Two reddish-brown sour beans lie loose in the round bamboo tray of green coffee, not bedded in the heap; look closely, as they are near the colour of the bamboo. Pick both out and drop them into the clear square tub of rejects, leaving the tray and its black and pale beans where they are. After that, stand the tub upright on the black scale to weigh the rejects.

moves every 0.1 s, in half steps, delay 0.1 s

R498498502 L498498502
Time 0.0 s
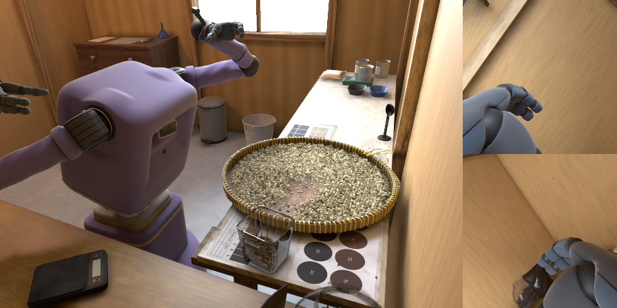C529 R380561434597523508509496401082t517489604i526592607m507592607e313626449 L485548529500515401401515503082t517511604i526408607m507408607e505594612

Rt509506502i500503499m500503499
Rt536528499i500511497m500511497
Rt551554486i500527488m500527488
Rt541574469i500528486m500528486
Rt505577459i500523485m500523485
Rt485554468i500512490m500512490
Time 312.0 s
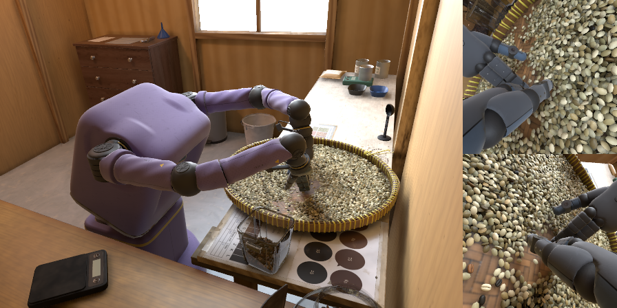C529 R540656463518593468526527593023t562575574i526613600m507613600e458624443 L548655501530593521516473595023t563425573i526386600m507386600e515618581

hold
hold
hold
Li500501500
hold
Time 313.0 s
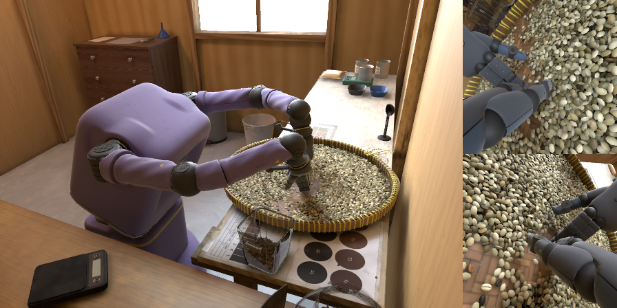C529 R540656463518593468526527593023t562575574i526613600m507613600e458624443 L548655501530593521516473595023t563425573i526387600m507387600e515618581

hold
hold
hold
hold
hold
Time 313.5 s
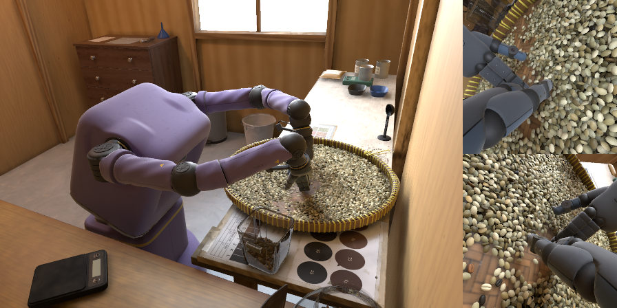C529 R540656463518593468526527593023t562575574i526613600m507613600e458624443 L548655501530593521516473595023t563425573i526387600m507387600e515618581

hold
hold
hold
hold
Li500500499
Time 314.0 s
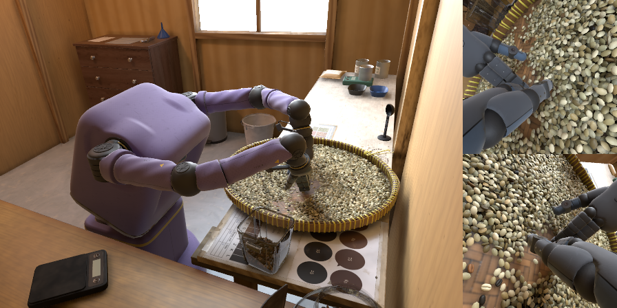C529 R540656463518593468526527593023t562575574i526613600m507613600e458624443 L548655501530593521516473595023t563425573i526387600m507387600e515618581

hold
hold
hold
Li500500501
hold
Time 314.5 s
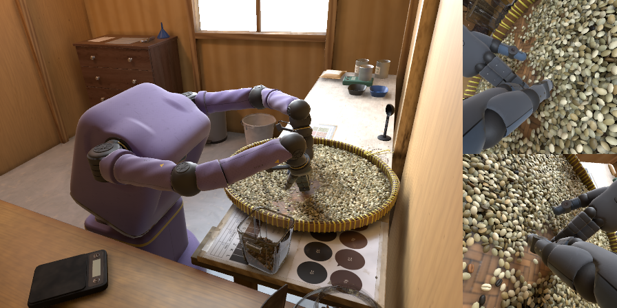C529 R540656463518593468526527593023t562575574i526613600m507613600e458624443 L548655501530593521516473595023t563425573i526387599m507387599e515618581

hold
hold
hold
hold
R498496504 L496498500i500500499
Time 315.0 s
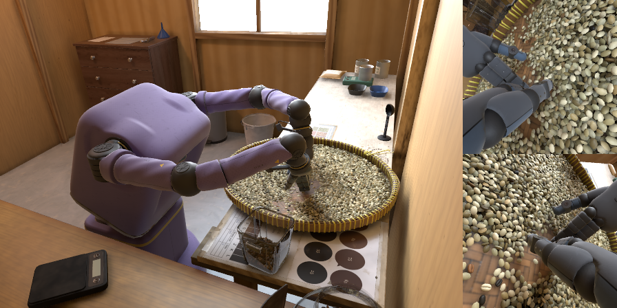C529 R540656463518593468526527593023t562575574i526613600m507613600e458624443 L548655501530593521516473595023t563425573i526387600m507387600e515618581

L496498498
hold
R496498502 L496498500
hold
hold
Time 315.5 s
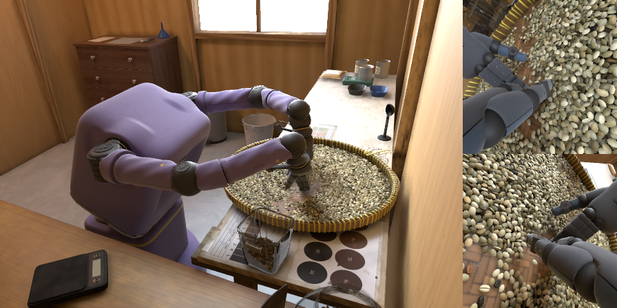C529 R540656463518593468526527593023t562575574i526613600m507613600e458624443 L547655500530593521516473595023t563425573i526387600m507387600e514618581

hold
hold
hold
hold
hold
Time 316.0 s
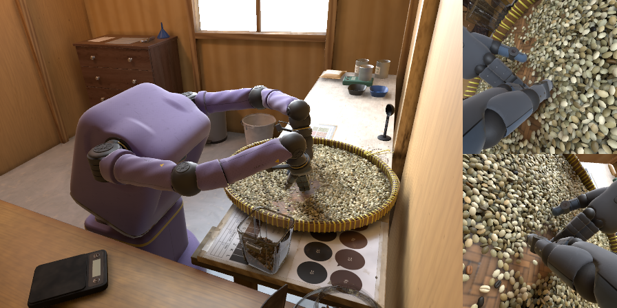C529 R540656463518593468526527593023t562575574i526613600m507613600e458624443 L547655500530593521516473595023t563425573i526387600m507387600e514618581

hold
hold
hold
hold
hold
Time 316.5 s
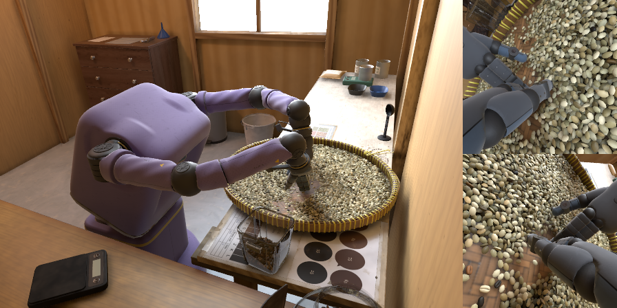C529 R540656463518593468526527593023t562575574i526613600m507613600e458624443 L547655500530593521516473595023t563425573i526387600m507387600e514618581

hold
R496498502502500500500 L498498502498500500500
R496500502504500500500 L498500502496500502500
R498500500504500498500 L498500504496500502500
R498500500504500498500 L498500504496500500500
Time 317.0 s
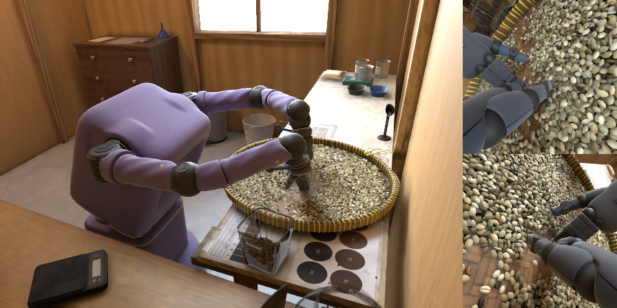C529 R540657463518594469526525593023t562575574i526613600m507613600e458624443 L547656500529593520516475595023t563425573i526387600m507387600e515619582

L498498502498500500500i500499500
hold
hold
L498498502
Li500501500
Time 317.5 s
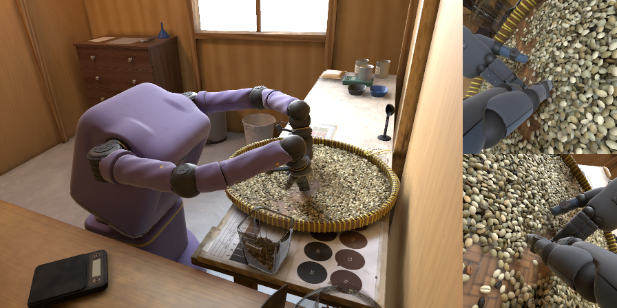C529 R540657463519594471526523594023t562575574i526613600m507613600e458625442 L547656500529594518516476596023t563425573i526386600m507386600e515619583

hold
hold
hold
hold
hold
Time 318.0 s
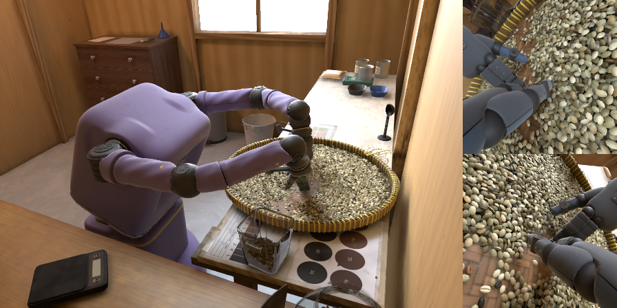C529 R540657463519594471526524594023t562575574i526613600m507613600e458625442 L547656500529594518516476596023t563425573i526387600m507387600e515619583

hold
hold
hold
hold
hold
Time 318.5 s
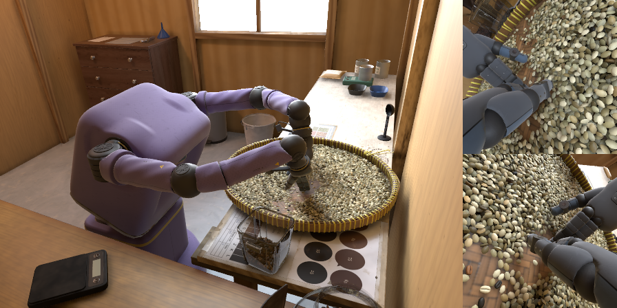C529 R540657463519594471526524594023t562575574i526613600m507613600e458625442 L547656500529594518516476596023t563425573i526387600m507387600e515619583

hold
hold
hold
hold
hold
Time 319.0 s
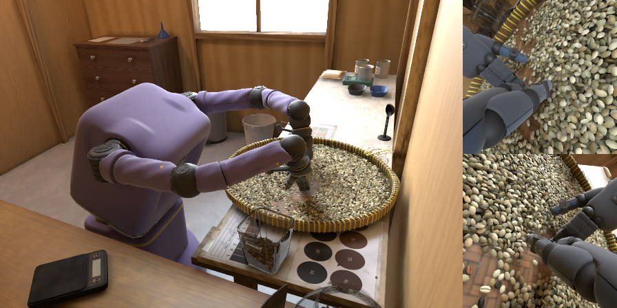C529 R540657463519594471526524594023t562575574i526613600m507613600e458625443 L547656500529594518516476596023t563425573i526387600m507387600e515619583

hold
hold
hold
hold
hold
